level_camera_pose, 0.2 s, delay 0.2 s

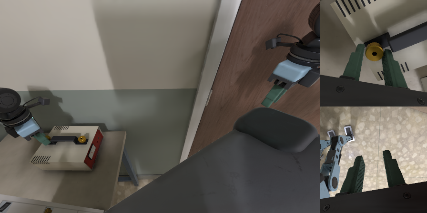R 327 255 285, 0 100 0, 86 0 51, 30. L -452 446 269, 0 100 0, 78 0 -62, 30. Base. Camera 565, 0 70 71, 100 0 0
R582564321500600500586500551030 L387611317500600500578500438030 B500500500

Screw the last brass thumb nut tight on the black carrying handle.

L386612318500600500534500406000
